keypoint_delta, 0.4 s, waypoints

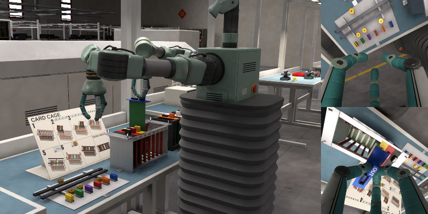R -86 283 1664, -2 100 0, -56 -1 -83, 7, tips 0 -15 145, 4 9 141, -5 9 142. L -256 312 1346, 0 100 0, 56 0 83, 34, tips 0 25 147, 21 -12 147, -22 -12 147. Base. Camera 627, 0 20 98, 100 -2 0

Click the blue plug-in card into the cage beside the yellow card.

R500581501522501530479500468t500539467i466475459m535475457 L500500500502500503497500496t500500500i500500500m500500500 B500500500
